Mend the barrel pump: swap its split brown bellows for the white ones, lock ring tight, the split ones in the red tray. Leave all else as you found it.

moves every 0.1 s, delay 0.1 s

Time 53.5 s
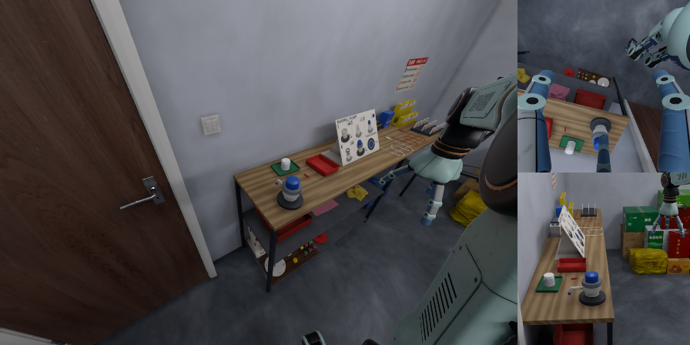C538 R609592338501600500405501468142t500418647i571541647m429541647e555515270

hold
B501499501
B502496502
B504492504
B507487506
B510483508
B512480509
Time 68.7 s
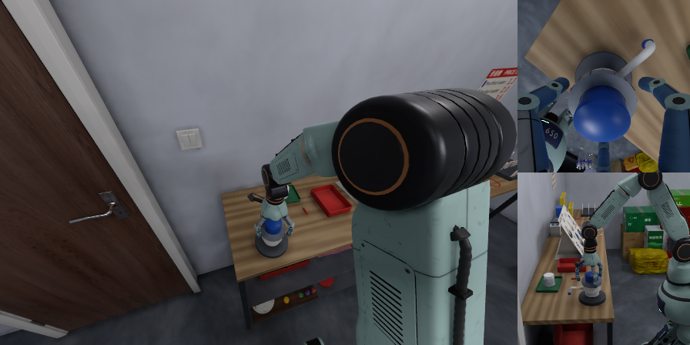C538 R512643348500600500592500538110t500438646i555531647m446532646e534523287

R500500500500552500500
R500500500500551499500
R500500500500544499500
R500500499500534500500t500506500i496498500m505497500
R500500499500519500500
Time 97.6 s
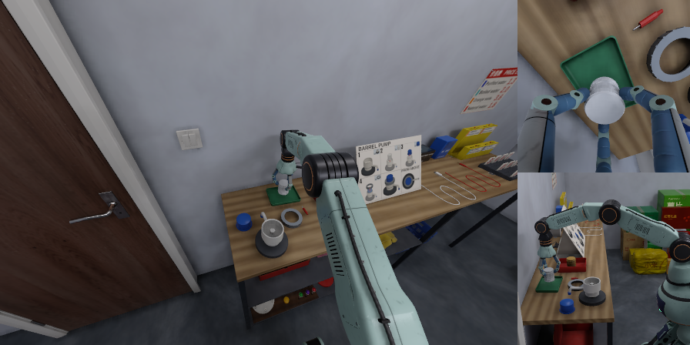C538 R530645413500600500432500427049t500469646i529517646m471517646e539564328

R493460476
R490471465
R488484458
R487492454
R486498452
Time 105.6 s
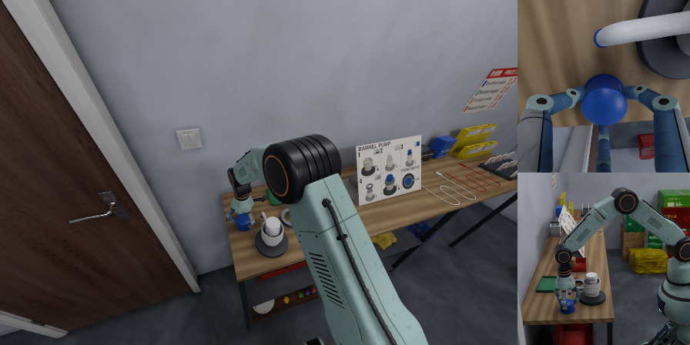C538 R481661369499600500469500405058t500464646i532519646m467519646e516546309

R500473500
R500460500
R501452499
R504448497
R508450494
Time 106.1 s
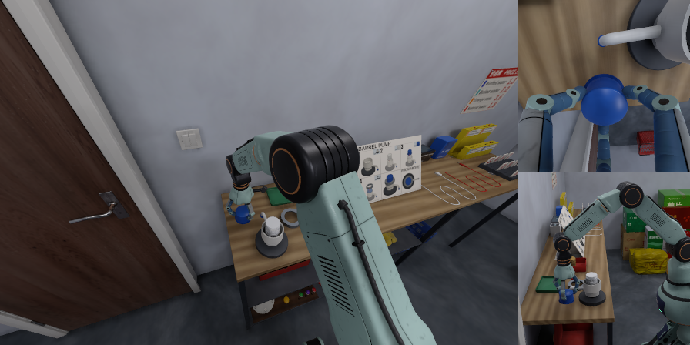C538 R482645369499600501469500405058t500464646i532519646m467519646e519538303

R514453490
R522459485
R531473478
R538485472
R541494470
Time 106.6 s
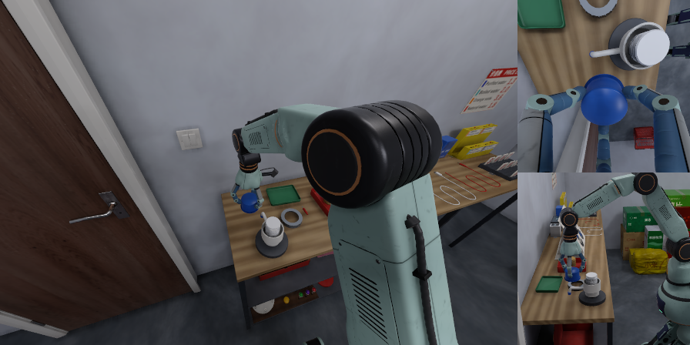C538 R494621360499600501469500405058t500464646i532519646m467519646e531523286

R540500471
R532507476
R523512483
R512509492
Ri481487493
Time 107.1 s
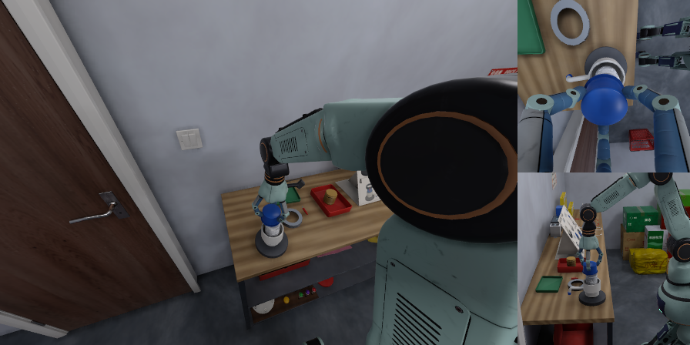C538 R511623348499600501469500405058t500464646i532519646m467519646e538518277

R500501500
hold
R500501500
R500507500
R500514500
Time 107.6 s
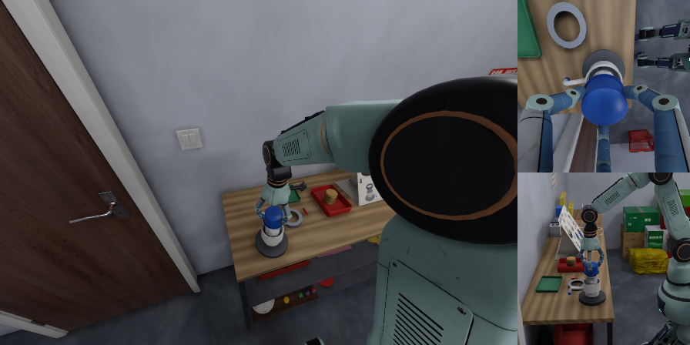C538 R512624347500600500469500405058t500464646i533519646m467519646e538518277

R500517500
R500517500
R500516500
R500515500
R500514500
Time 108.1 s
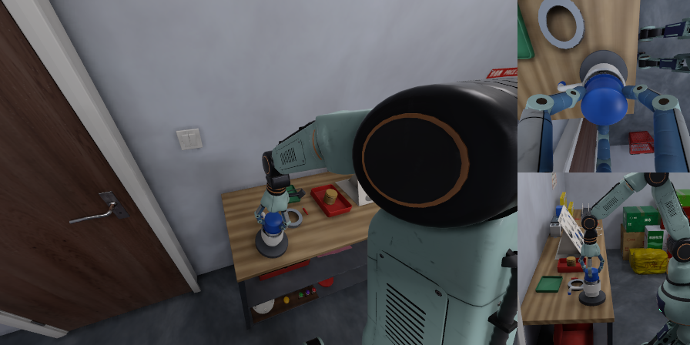C538 R512633347500600500469500405058t500464646i533519646m467519646e536520281

R500511500
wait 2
R500502500
hold
Rt500512497i486490496m515491496
Rt500504499i495496499m505497499
Rt500499500i501501500m499500500
Rt500497500i503502500m497502500
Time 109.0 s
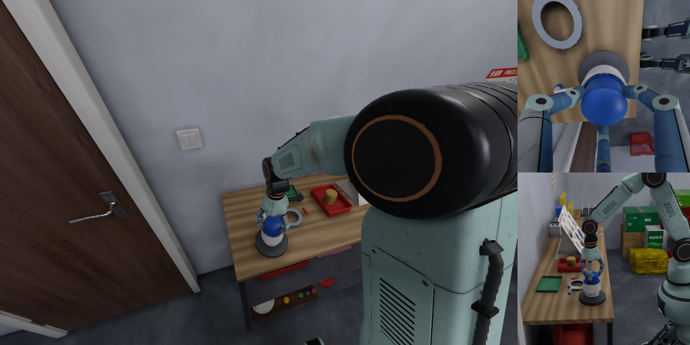C538 R512637348500600500469500405060t500462646i533519646m467519646e536521283

Rt500495500i504502500m496502500
Rt500487500i511506500m490506500
Rt500489500i509505500
Rt500493500i506503500m494504500
hold
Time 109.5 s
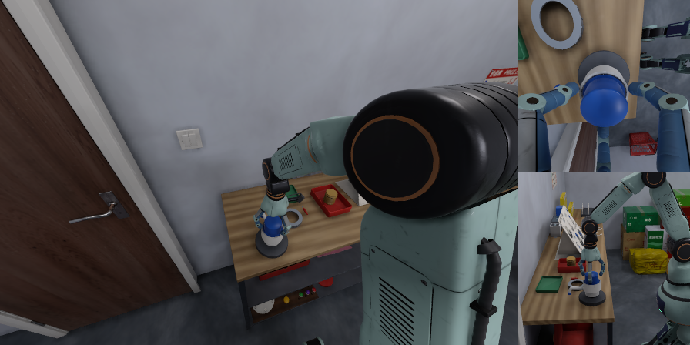C538 R512637347500600500469500405084t500450646i543525646m457525646e536521283

hold
R500498500
R500487500
R502475502
R510472511
R519477521t500494500i505503500m495503500
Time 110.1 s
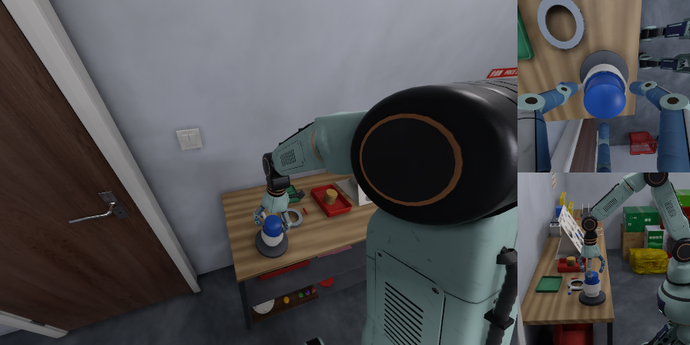C538 R512631348500600500469500405084t500450646i543525646m457525646e537519280

R526488531t500484500i514508500m486508500
R531499537500501499500
R532506538
R531510536500502500500m496502500
R527522531i501501500
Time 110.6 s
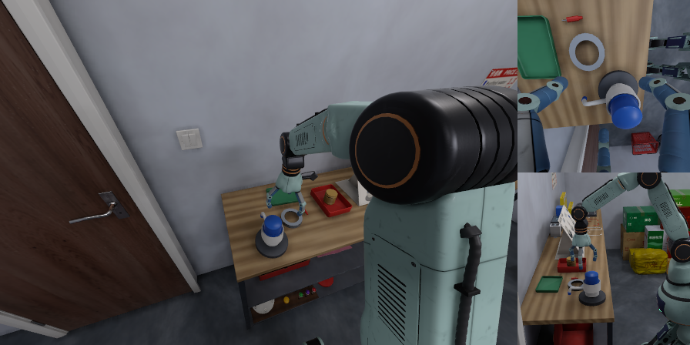C538 R526626364500600500468500405113t500435646i556532646m444532646e539523288

R521534524501502499500
R513543515501502499500
R507547508501502500500
R503543503
R502533501501501499500
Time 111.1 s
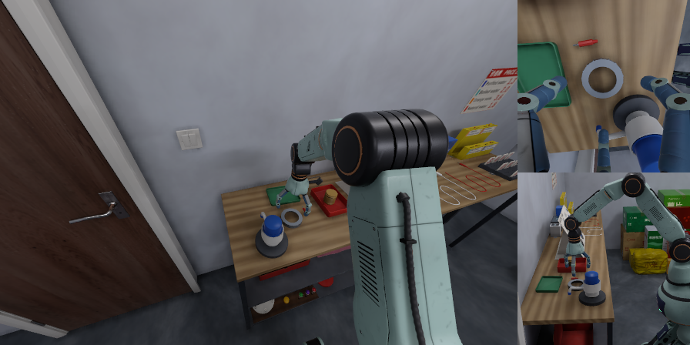C538 R536647376500600499464499407116t500434646i557533646m443533647e541535306

R500517500
R500506499500501500500
hold
hold
R499512500
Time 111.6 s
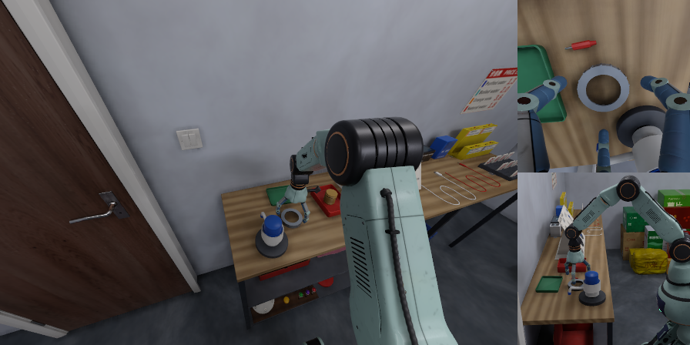C538 R537654376500600500463500407116t500434646i557533646m443533647e541537309

R499524500
R500527500
R500522500
R499512500
hold
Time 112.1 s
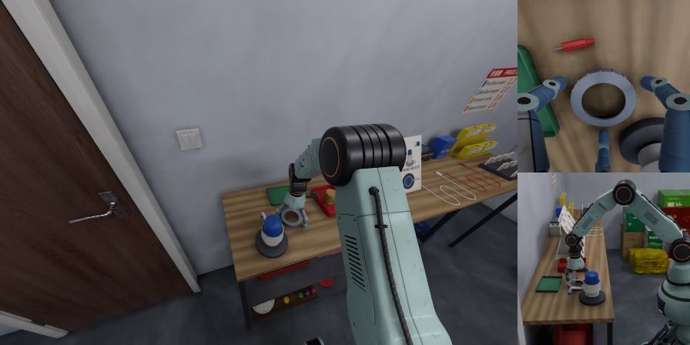C538 R537664376500600500463500407116t500434646i557533646m443533647e541542313

R500500500
Rt500506500i495497500m504498500
hold
Ri495497500m504498500
Ri495497500m504497500
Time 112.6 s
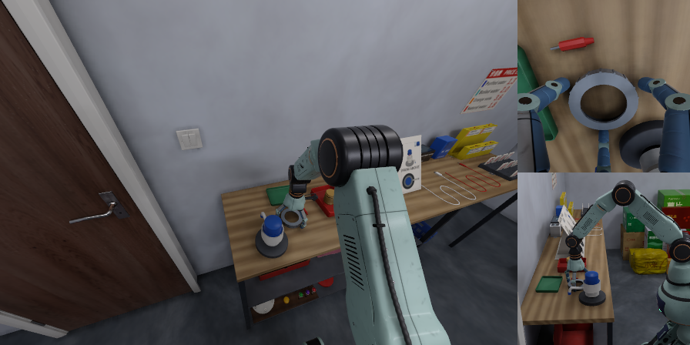C538 R536665376500600500463500407107t500439646i553531646m446531647e540542314

Ri495497500m504497500
Rt500501500i495497500m505497500
Rt500503500i495497500m505498500
Rt500504500i495497500m505498500
Rt500504500i495497500m505497500
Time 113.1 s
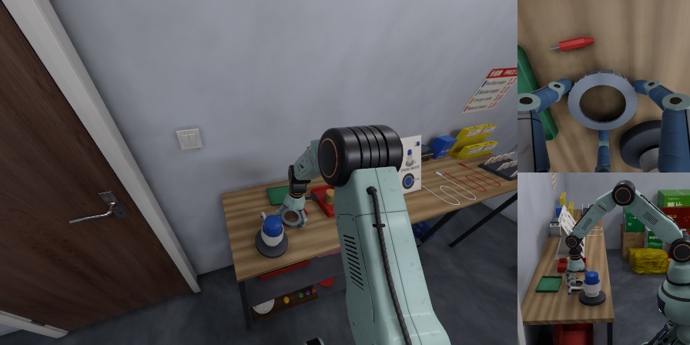C538 R536665376500600500463500407095t500442646i546526646m452528646e540542314

Rt500504500i499500500m501500500
Rt500512500i484491498m516491499
Rt500526497i467481491m533481492
Rt500536493i455474482m546473483
hold
Ri456475483m544475484
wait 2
R500486500
R500471500
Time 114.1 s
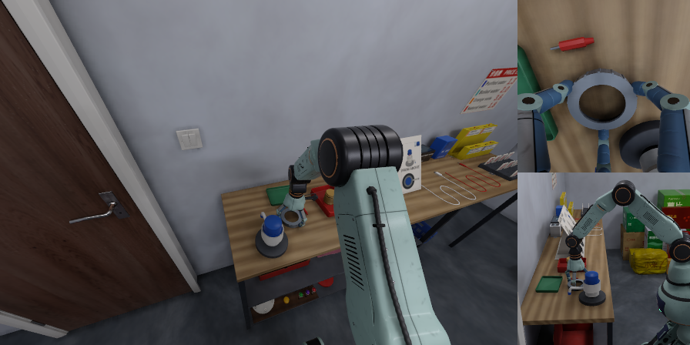C538 R536663376500600500463500407090t500445646i544526646m454526646e541541312

R500458500
R499450499
R497447497
R494447493
R488451487
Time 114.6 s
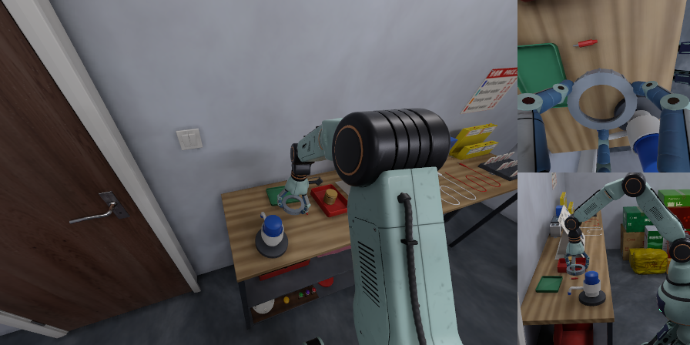C538 R535636375500600500463500407090t500445646i544526646m454526646e541530299

R482457480
R475470471
R469483464i457474483m544476484
R466493461
R466500461
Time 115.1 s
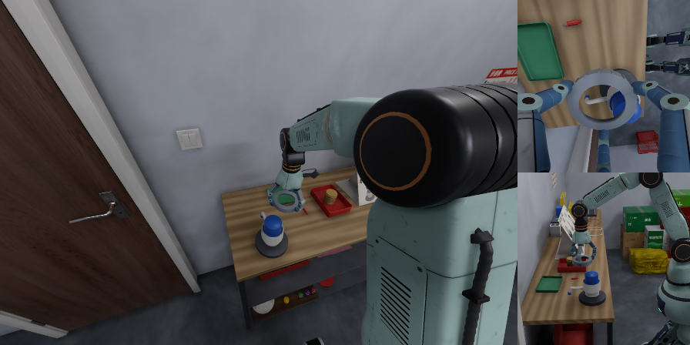C538 R523622360500600501463501407090t500445646i544525646m454526646e539521285

R472508468
R480513477
R490509488
R497503496
hold
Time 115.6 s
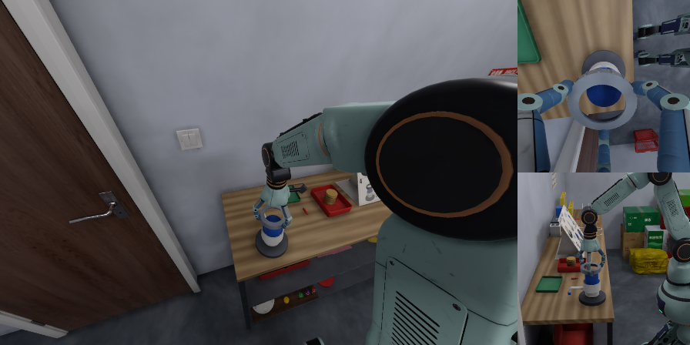C538 R512625347500600500463500407090t500445646i544525646m455526646e538518277

hold
R500509499
R500519498
R500523499
R499522500
R500522500
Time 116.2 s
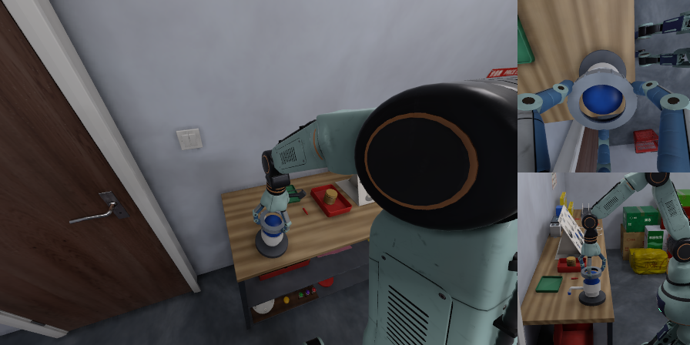C538 R512632347500600500463500407090t500445646i544525646m455526646e536520280

R500521500
R500518500
R500513499
R500506500
R500502500
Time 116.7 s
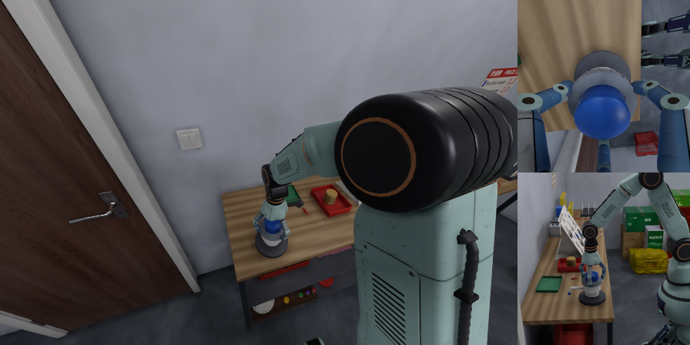C538 R511642347500600500463500407090t500445646i545525646m455526646e534522286

hold
hold
R500502500500513500500
R499502500500529500500
R499503500500540499500
R499503501500547499500
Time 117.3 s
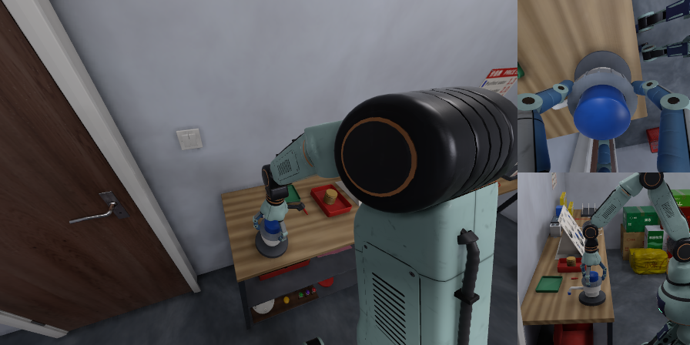C538 R511642347500600500438500421090t500445646i545525646m455527646e534522286

R499502501500550500500
R499502501500552500500
R500503501500551499500
R500502501500551499500
R500502501500551500500
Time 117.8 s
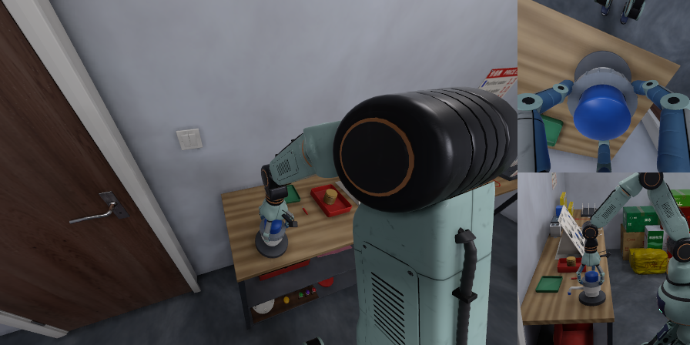C538 R511642347500600500400500495090t500445646i545525646m455527646e534522286

R500502501499552500500
R500502501499552499500
R500502501500550499500
R501502501500551499500
R501502501499551499500
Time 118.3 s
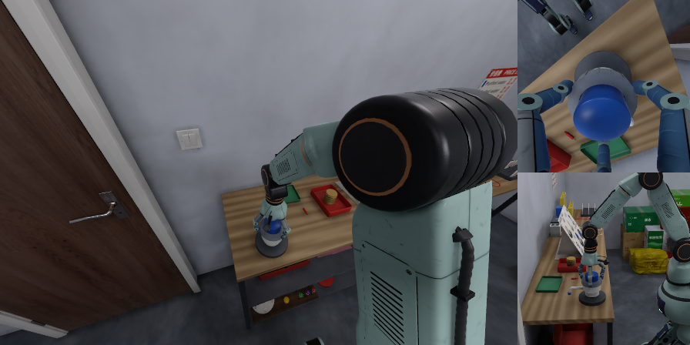C538 R511643348500600501439499579090t500445646i545525646m455526646e534523286

R501502501499551500500
R501502501500552500500
R501502500499552499500
R501502500499551499500
R501502500499551500500
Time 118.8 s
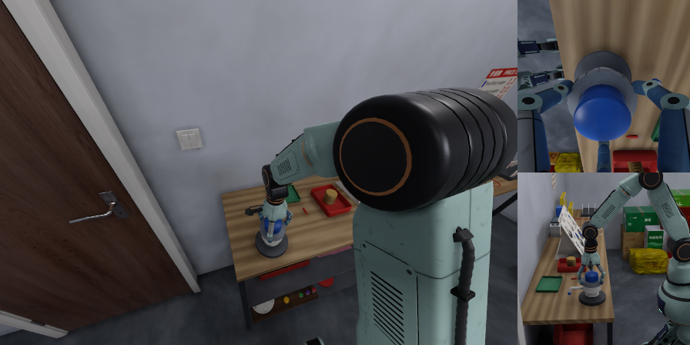C538 R512643348500600500540500591090t500445646i545525646m455526646e534523286

R501502500499551500500
R501502500499551499500
R501502500499551499500
R501502499500551500500
R500502499500550500500
